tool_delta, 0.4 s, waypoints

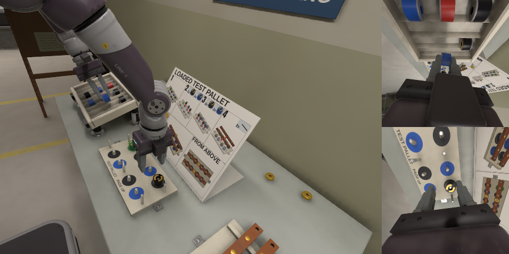R -69 424 403, -5 100 7, 81 0 59, 52. L -301 361 684, 46 87 -17, 83 -35 43, 23. Base. Camera 514, 7 57 82, 99 -11 0

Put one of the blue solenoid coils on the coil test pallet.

R600461467501537499500 L445488497493477562477 B500500500
